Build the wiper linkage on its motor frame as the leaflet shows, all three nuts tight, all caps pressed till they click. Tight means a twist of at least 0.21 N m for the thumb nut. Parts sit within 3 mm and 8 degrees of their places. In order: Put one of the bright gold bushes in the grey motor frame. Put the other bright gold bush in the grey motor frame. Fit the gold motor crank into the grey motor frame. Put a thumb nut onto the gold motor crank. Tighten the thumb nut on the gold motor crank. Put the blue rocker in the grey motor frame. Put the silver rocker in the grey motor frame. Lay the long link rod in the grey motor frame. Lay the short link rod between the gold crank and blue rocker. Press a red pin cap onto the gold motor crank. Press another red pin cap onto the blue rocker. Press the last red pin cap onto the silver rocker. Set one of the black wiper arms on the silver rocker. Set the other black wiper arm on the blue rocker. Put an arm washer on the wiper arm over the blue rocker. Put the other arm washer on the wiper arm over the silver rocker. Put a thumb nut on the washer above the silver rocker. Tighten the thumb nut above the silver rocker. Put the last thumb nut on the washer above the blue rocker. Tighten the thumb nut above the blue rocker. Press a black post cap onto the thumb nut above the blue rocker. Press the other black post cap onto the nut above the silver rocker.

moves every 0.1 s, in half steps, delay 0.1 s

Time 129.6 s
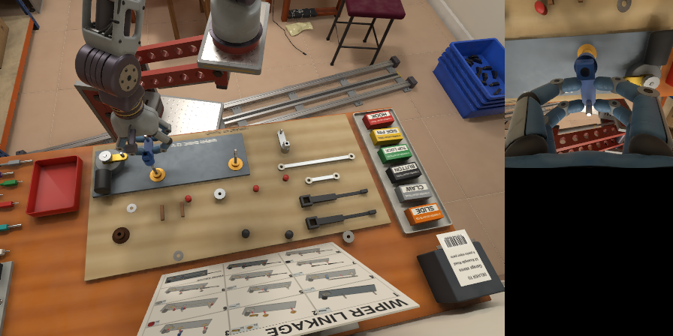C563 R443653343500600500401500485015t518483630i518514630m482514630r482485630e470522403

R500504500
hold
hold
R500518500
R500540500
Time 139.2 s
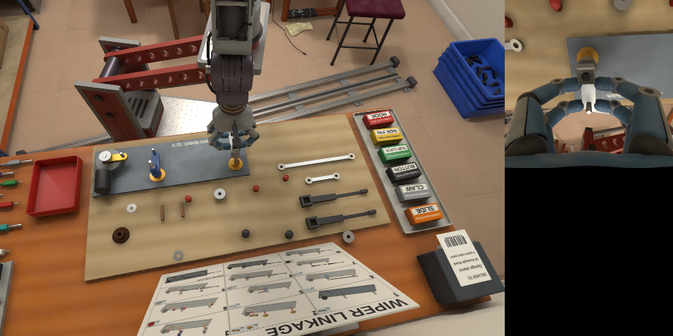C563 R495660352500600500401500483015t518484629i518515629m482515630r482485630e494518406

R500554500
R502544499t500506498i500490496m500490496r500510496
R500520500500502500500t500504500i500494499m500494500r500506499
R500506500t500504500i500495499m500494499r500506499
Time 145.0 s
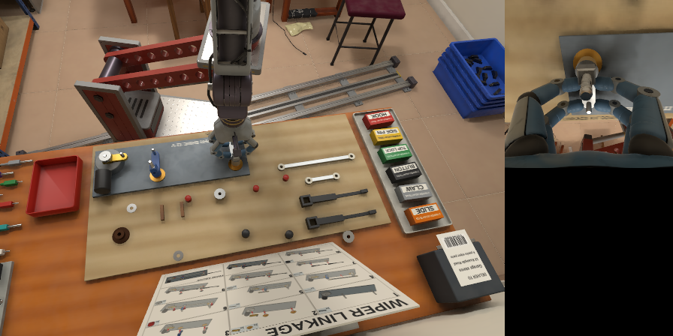C563 R495669352500600500402500482015t518484630i518515630m482515630r482484630e494523397

Rt500499500i500499500m500499500r500501500
Ri500501500m500501500r500499500
Rt500499500
Rt500499500i500501500m500501500r500499500
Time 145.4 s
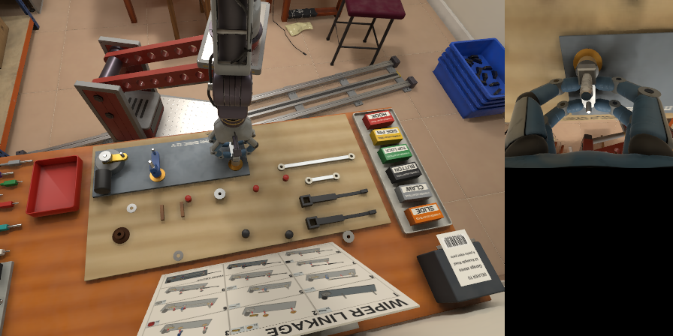C563 R495669352500600500402500482018t518482630i518516631m482516631r482483631e494523397

Rt500499500m500501500r500499500
Rt500495500i500505500m500505500r500495500
Rt500496500i500506499m500506499r500494499
Ri500505500m500505500r500496500
hold
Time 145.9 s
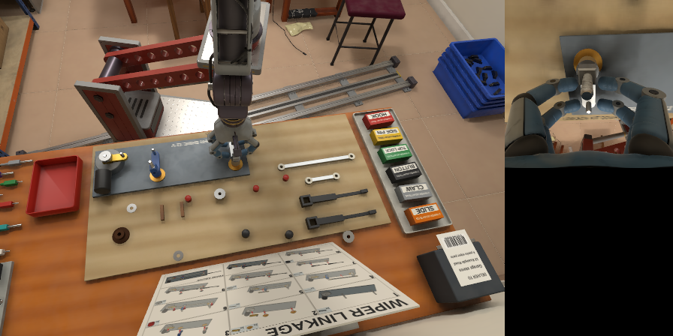C563 R495669352500600500402500482027t518478630i518521630m482521630r482478630e494523397

hold
hold
R500486500
R500464500
R502432499
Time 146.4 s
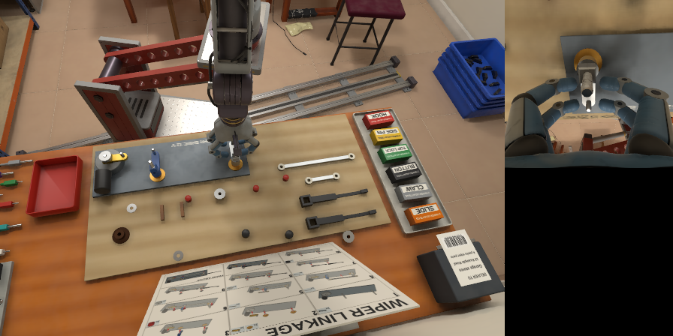C563 R495667352500600500402500482029t518477630i518522631m482522631r482478631e494523398

R504404499500498500500
R532414500500480500500
R575460496502450499500
R609502492503428500500
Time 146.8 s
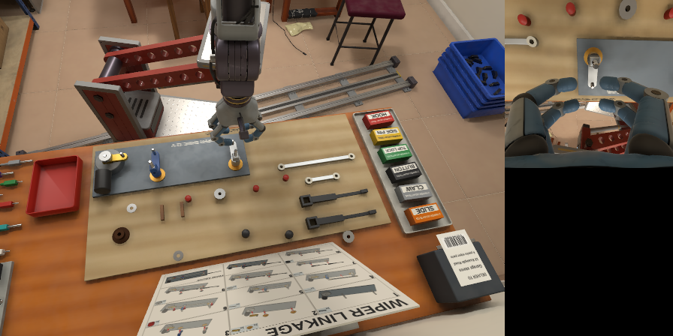C563 R499651352500600499404500472029t518478630i518522631m482522631r482478631e495515411

R619516492500422500500
R620518494500420500500
R619518492500420497500
R619520492502420499500
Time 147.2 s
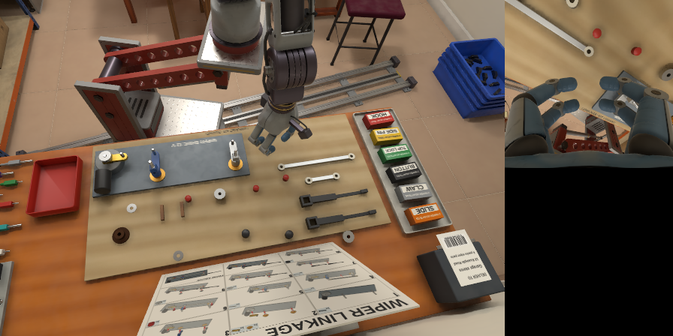C563 R524654350499600500434499425029t518478630i518522631m482522631r482478631e506517408

R619518492500422497500
R620518494499422498500
R617518494499422498500
R606518494502430499500
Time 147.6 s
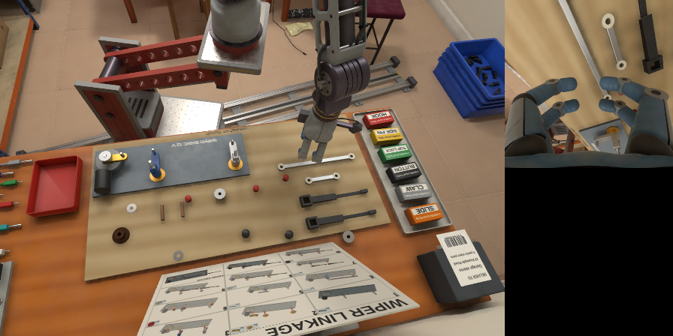C563 R549658349499600500485500401029t518478630i518522631m482522631r482478631e519522404

R583514493502446499500
R554508497499466498500
R523502498499484498500
R504500499
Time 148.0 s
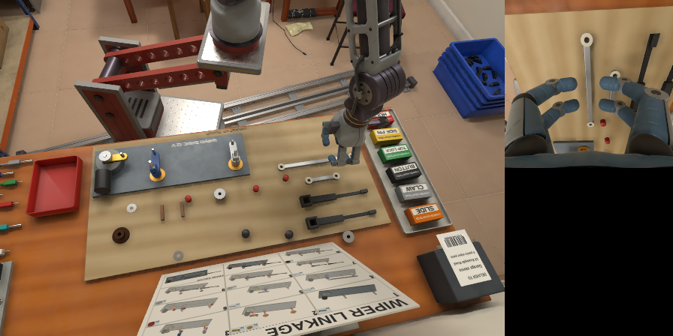C563 R564660348499600500519500402029t518478630i518522631m482522631r482478631e529527402

hold
hold
hold
R500516500t500503501i500498500m500498500r500502500
R500534500t500505501i500495500m500495500r500505500
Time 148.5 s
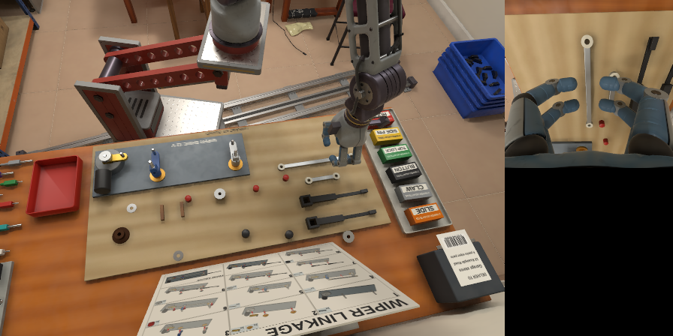C563 R564660348500600500520500402029t518478630i518522631m482522631r482478631e530527402

R501552502500502500500t500501500i500499500m500499500r500501500
R501558502t500502498i500496498m500496498r500504498
R501554502t500499500i500499500m500499500r500502500
R500538500t500499500r500501500
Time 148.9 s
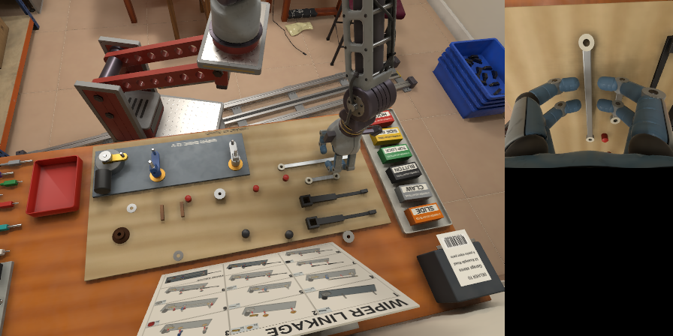C563 R564671348500600500519500402022t518481630i518519630m482519630r482481630e533532397

R500518500t500502499i500495498m500495498r500505498
Rt500501500i500499500m500499500r500501500
Ri500498500m500498500r500502500
R500500500t500504499i500495498m500495498r500505498
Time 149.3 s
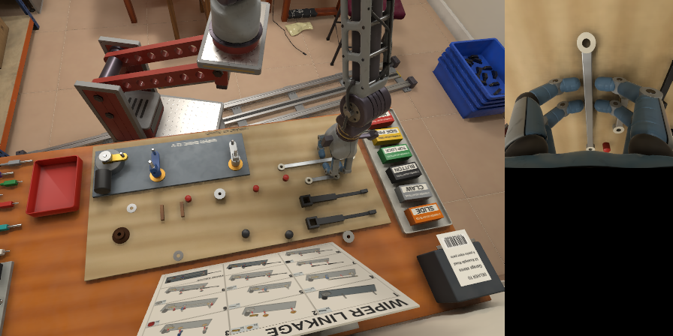C563 R564675348500600500519500402019t518482630i518516629m482516629r482484629e534535395

Rt500502501i500499501m500499501r500501501
Rt500504501i500496501m500497501r500503501
Rt500504501i500497502m500497502r500503502
Ri500496501m500496501r500504501
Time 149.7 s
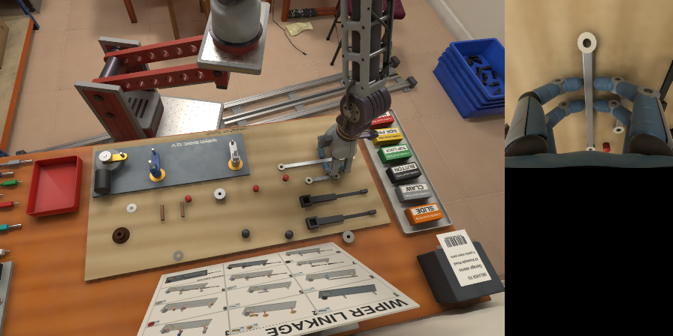C563 R564675348500600500519500402013t518485630i518513630m482514630r482486630e534535395

Rt500504500i500501500m500498500r500500499
Rt500501499i500497498m500497498r500503498
Rt500503497i500493495m500493495r500507495
Rt500505496i500488494m500489494r500511494
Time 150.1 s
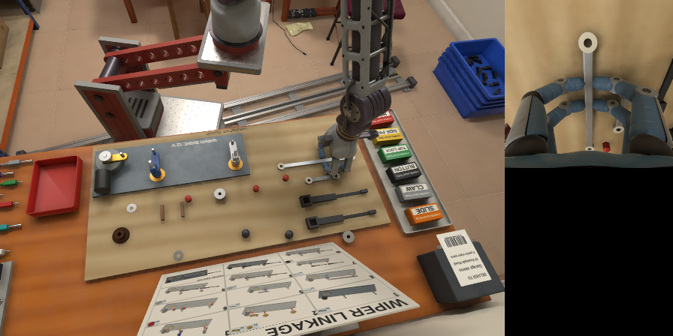C563 R564675348500600500519500402009t518487631i518513631m482512631r482487631e534535395

R500498500
R500490500i500491495m500491495
R497478500
R484458501
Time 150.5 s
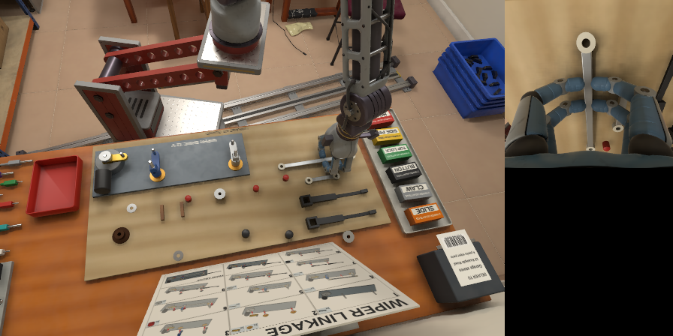C563 R564673348500600500519500402007t518488630i518511630m482511630r482488630e534534395

R464440501
R437428500
R415426501
R401428501
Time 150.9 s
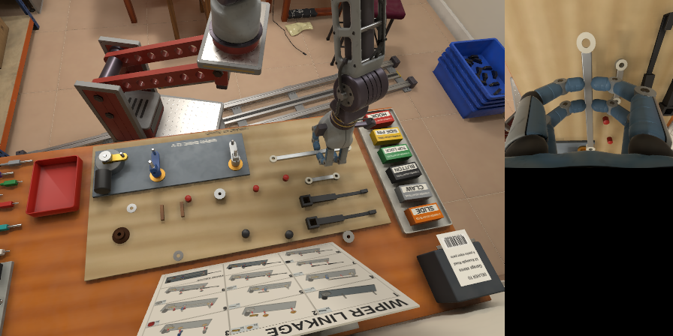C563 R555661349500600500519500402007t518488630i518511630m482511630r482488630e527527400

R393438501
R386458501
R381478500
R376492501501502502500
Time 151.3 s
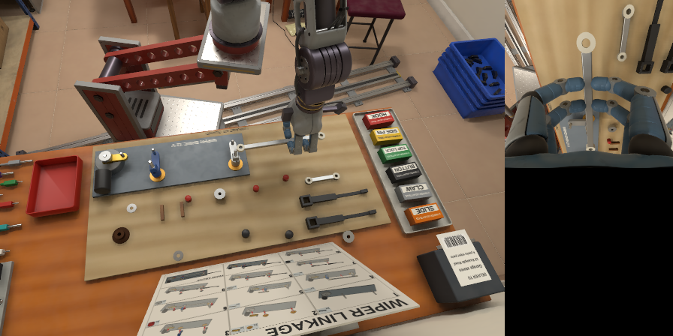C563 R532650349501600500519500402007t518488630i518511630m482511630r482488630e512518409

R376500501
R376504501
R376506501
R376512501
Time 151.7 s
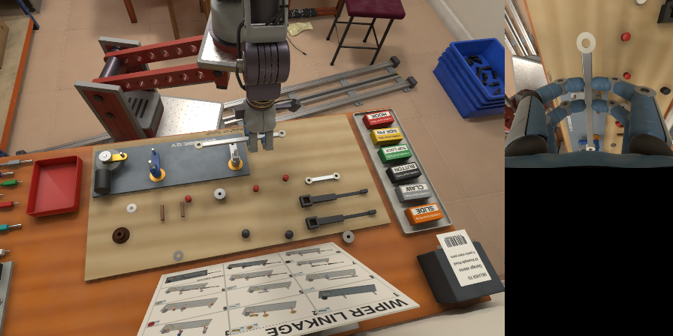C563 R506650349501600500518500402007t518488630i518511630m482511630r482488630e500515410

R384520501
R412534500
R448540499
R477530499
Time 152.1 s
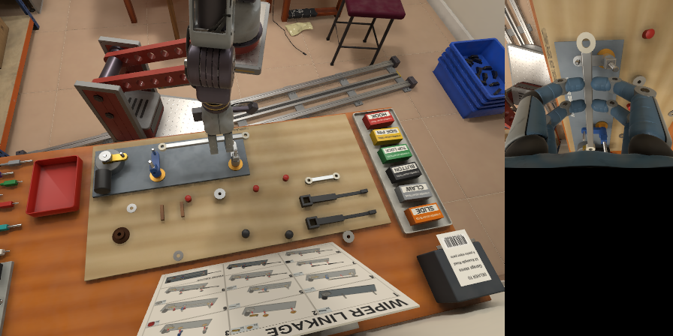C563 R486655349501600500518500402007t518488630i518511630m482511630r482488630e490516408

hold
hold
hold
R484504509
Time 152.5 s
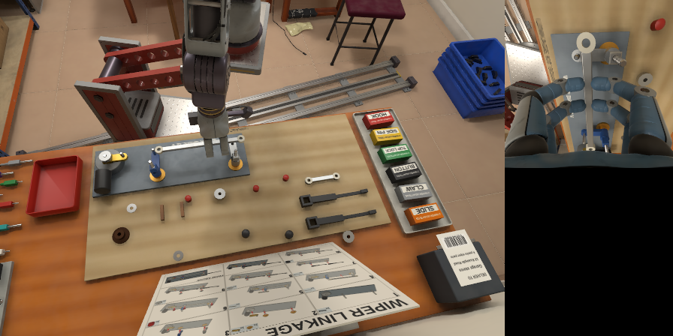C563 R484657349500600500518500402007t518488630i518511630m482511630r482488630e489518405

R471508518500502500500
R471512518
R482516510
R491520504
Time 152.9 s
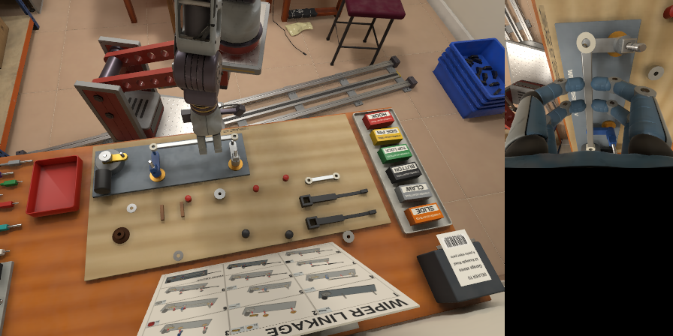C563 R479659352500600500517500401007t518488630i518511630m482511630r482488630e487518405

R497520502
R500522500
R500520500
R500514500
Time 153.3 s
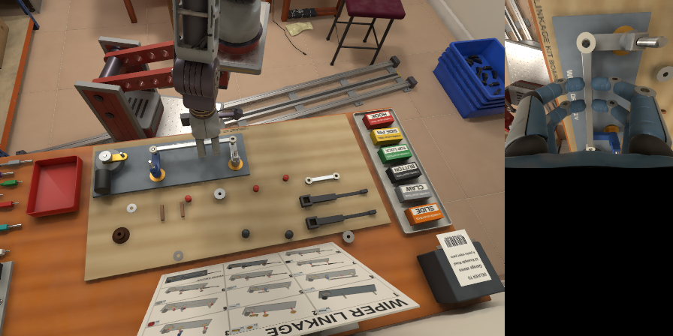C563 R478664352500600500517500401007t518488630i518511630m482511630r482488630e486520402

hold
hold
hold
R500506500
R500512500
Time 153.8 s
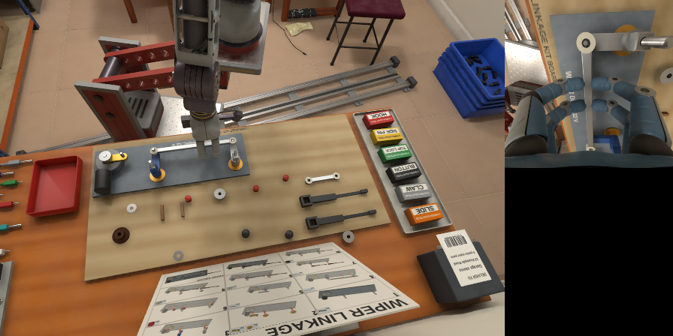C563 R478665352500600500517500402007t518488630i518511630m482511630r482488630e485521401

R500514500
R500512500
R500508500
hold
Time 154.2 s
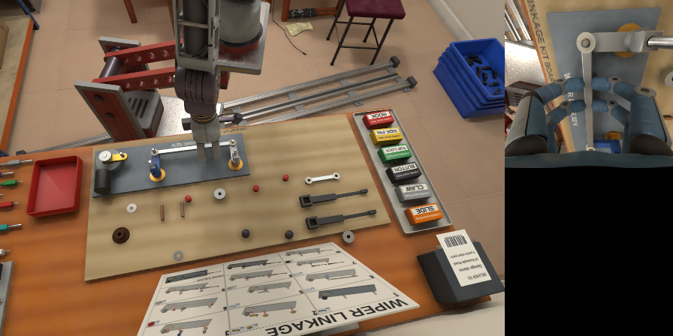C563 R478668352500600500517500401007t518488630i518511630m482511630r482488630e485522399

hold
Rt500503499i500496498m500495498r500505498
Rt500499500i500499500m500499500r500501500
Ri500501500m500501500r500499500
hold
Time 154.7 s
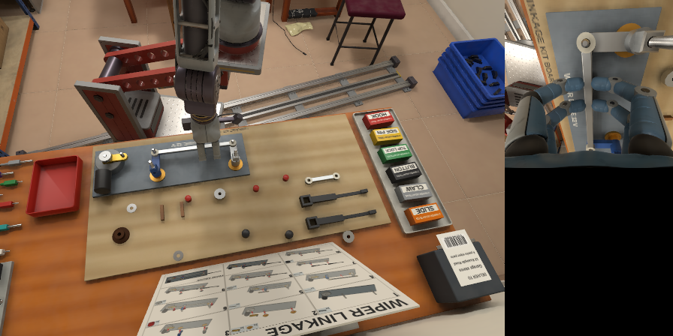C563 R478668352500600500517500402009t518486630i518511630m482511630r482487630e485522398

Rt500499500i500501500m500501500r500499500
Ri500501500m500501500r500499500
Rt500495500i500505500m500505500r500495500
Ri500507500m500507500r500495500
Rt500497500i500505500m500505500r500496500
hold
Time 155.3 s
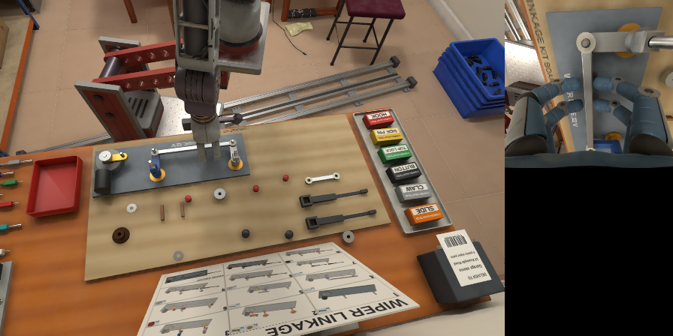C563 R478668352500600500517500401018t518482630i518516630m482516630r482483630e485522398

R500486500
R502460499
R518434495
R550420487
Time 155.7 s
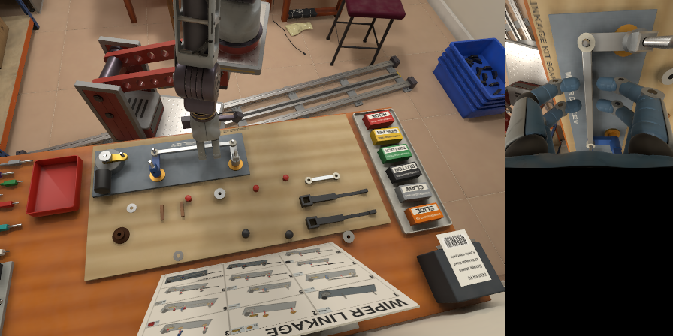C563 R478664352500600500517500401021t518481630i518518630m482519630r482481630e485521401

R583430479
R605454473
R619482471
R623500470
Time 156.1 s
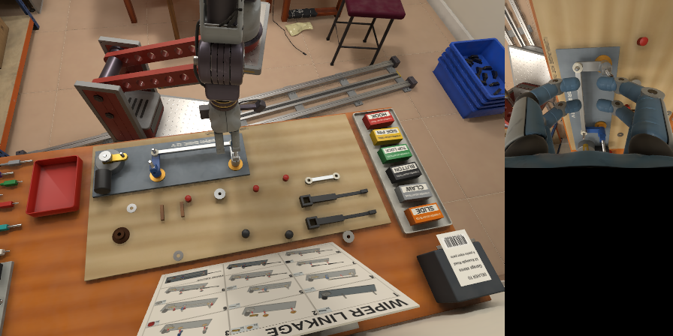C563 R493651348500600500517500401021t518481630i518518630m482519630r482481630e494515410

R625512469500498497500
R623520470
R622526469
R622528469
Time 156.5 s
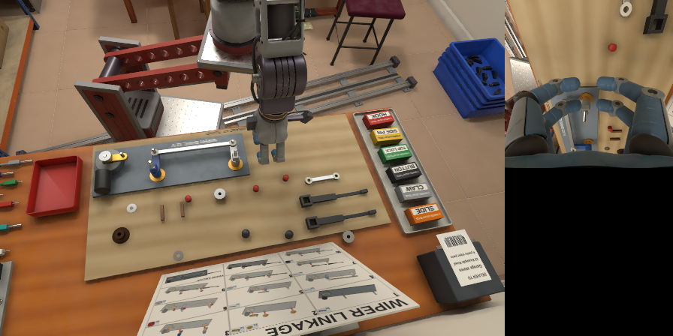C563 R519652342500600500518500402021t518481630i518518630m482519630r482481630e505519404

R620526470
R621526471
R608524473499498498500
R587520478
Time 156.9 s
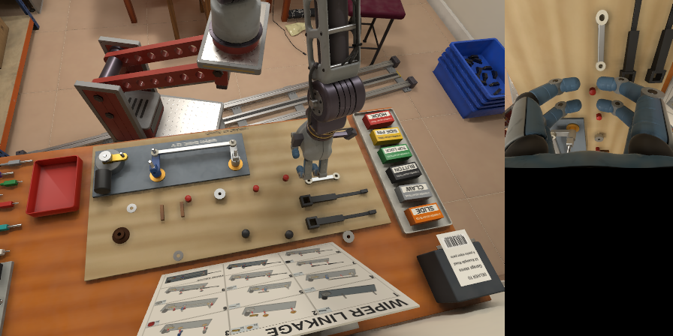C563 R544657336500600500518500402021t518481630i518518630m482519630r482481630e519527397

R554510487
R525506494
hold
R500500500500500500500
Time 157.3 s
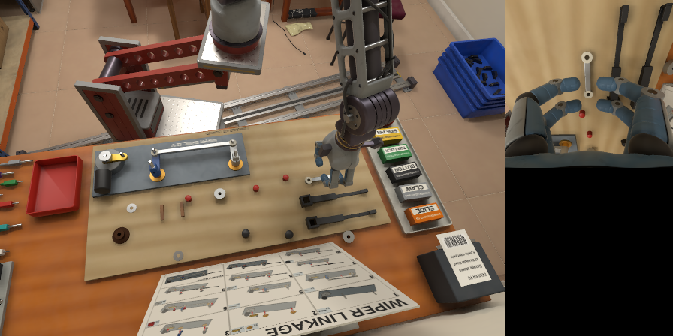C563 R557660333500600500519500402021t518481630i518518630m482519630r482481630e526532394

hold
hold
R498530501
R497560502
